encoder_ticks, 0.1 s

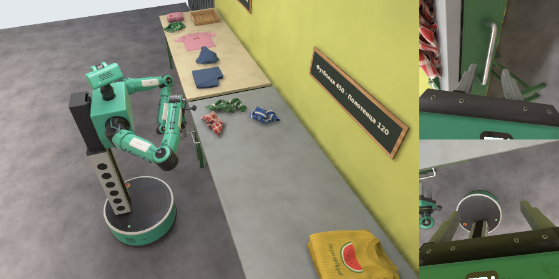R joints 103 55 -80 127 104 -100 74, 445 -222 1139, 8 0 -100, 0 -100 0, 110. L joints 73 28 -137 118 -9 -88 42, 486 152 749, 85 0 -53, -53 -1 -85, 46. Torso joints 650. Base. Camera 345 -1603 2297, 13 73 -68, 97 -23 -6
3218,2671,1135,3491,3228,908,2885,110,2873,2368,487,3388,1942,1049,2522,46,650,0,0,2048

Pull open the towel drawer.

3218,2671,1135,3492,3227,908,2885,110,2867,2371,487,3381,1928,1055,2522,43,651,0,0,2048
